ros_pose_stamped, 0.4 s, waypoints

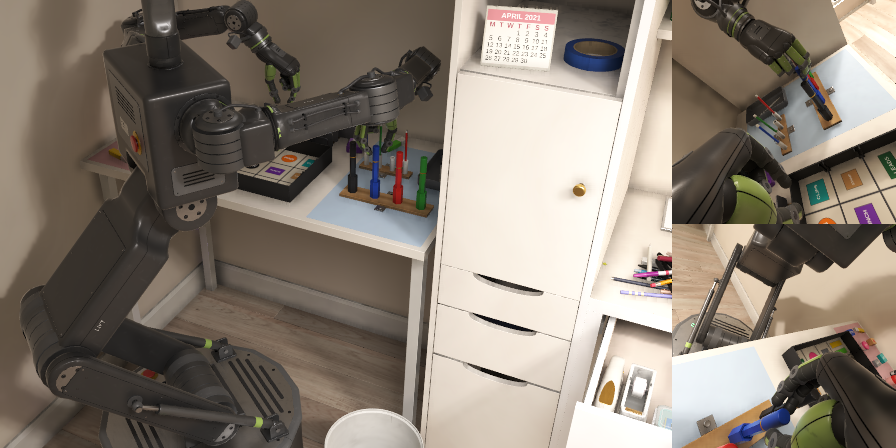R 492 -33 141, -1 -1 -100, -93 36 0, 21, tips 15 29 124, 24 65 125, 6 65 125, -10 40 66, -22 39 59. L 377 221 193, 0 -1 -100, -71 70 -1, 7, tips 15 -31 125, 15 -63 125, 6 -43 75, -10 -40 66, -22 -39 60. Base. Camera -401 -1419 1006, 41 73 -55, 87 -49 0
right_pose: {position: {x: 0.4920, y: -0.0328, z: 0.1405}, orientation: {x: 0.567, y: -0.823, z: 0.001, w: 0.005}}
right_gripper: {position: 0.0209}
right_thumb: {thumb_x: 0.0153, thumb_y: 0.0293, thumb_z: 0.1238}
right_index: {index_x: 0.0237, index_y: 0.0653, index_z: 0.1249}
right_middle: {middle_x: 0.0063, middle_y: 0.0651, middle_z: 0.1249}
right_ring: {ring_x: -0.0098, ring_y: 0.0402, ring_z: 0.0658}
right_little: {little_x: -0.0217, little_y: 0.0392, little_z: 0.0591}
left_pose: {position: {x: 0.3766, y: 0.2214, z: 0.1935}, orientation: {x: 0.386, y: -0.923, z: 0.005, w: 0.003}}
left_gripper: {position: 0.0074}
left_thumb: {thumb_x: 0.0151, thumb_y: -0.0310, thumb_z: 0.1246}
left_index: {index_x: 0.0152, index_y: -0.0632, index_z: 0.1253}
left_middle: {middle_x: 0.0065, middle_y: -0.0435, middle_z: 0.0746}
left_ring: {ring_x: -0.0097, ring_y: -0.0404, ring_z: 0.0664}
left_little: {little_x: -0.0216, little_y: -0.0394, little_z: 0.0599}
base: {forward: 0.0000, left: 0.0000, turn_left: 0.000}

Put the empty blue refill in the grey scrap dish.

right_pose: {position: {x: 0.4906, y: -0.0315, z: 0.1417}, orientation: {x: 0.540, y: -0.842, z: -0.001, w: 0.002}}
right_gripper: {position: 0.0199}
right_thumb: {thumb_x: 0.0153, thumb_y: 0.0294, thumb_z: 0.1239}
right_index: {index_x: 0.0237, index_y: 0.0647, index_z: 0.1249}
right_middle: {middle_x: 0.0063, middle_y: 0.0636, middle_z: 0.1248}
right_ring: {ring_x: -0.0099, ring_y: 0.0406, ring_z: 0.0651}
right_little: {little_x: -0.0215, little_y: 0.0393, little_z: 0.0589}
left_pose: {position: {x: 0.3761, y: 0.2222, z: 0.1932}, orientation: {x: 0.386, y: -0.923, z: 0.005, w: 0.003}}
left_gripper: {position: 0.0077}
left_thumb: {thumb_x: 0.0144, thumb_y: -0.0306, thumb_z: 0.1247}
left_index: {index_x: 0.0148, index_y: -0.0635, index_z: 0.1254}
left_middle: {middle_x: 0.0064, middle_y: -0.0435, middle_z: 0.0749}
left_ring: {ring_x: -0.0097, ring_y: -0.0405, ring_z: 0.0667}
left_little: {little_x: -0.0205, little_y: -0.0394, little_z: 0.0595}
base: {forward: 0.0001, left: 0.0001, turn_left: 0.000}
